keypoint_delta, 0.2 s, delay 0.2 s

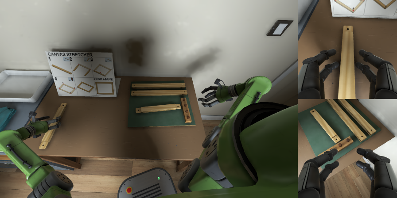R 324 597 438, -53 78 32, 52 0 85, 46, tips 18 -31 147, 18 31 146, -18 31 146, -18 -31 146. L -583 700 341, 1 70 71, 100 0 -2, 54, tips 18 35 146, 18 -35 146, -18 -30 147, -18 30 147. Base. Head -19 54. Camera 728, 0 81 58, 100 0 0

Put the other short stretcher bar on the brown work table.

R500500500498500496502500504t500500500i500500500m500500500r500500500 L500498500495499500504499499t500499500i500499500m500496500r500504500 B500500500
